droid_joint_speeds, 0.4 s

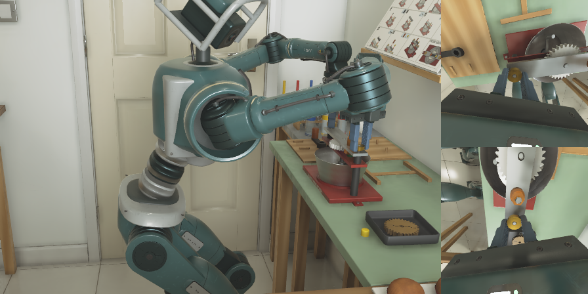R joints 116 35 -103 105 -69 87 141, 425 -119 156, 1 0 -100, 96 28 1, 27. L joints 106 30 -91 101 -75 95 -132, 431 92 157, 0 0 -100, -40 -92 0, 27. Torso joints 264. Base. Camera -144 -1285 579, 16 93 -33, 99 -17 1

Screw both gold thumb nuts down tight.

[0.09, -0.02, -0.12, 0.00, 0.06, -0.08, 0.63, 0.62, -0.05, 0.00, 0.06, 0.01, -0.03, 0.04, -0.65, 0.62, 0.001, 0.000, 0.000, 0.000]
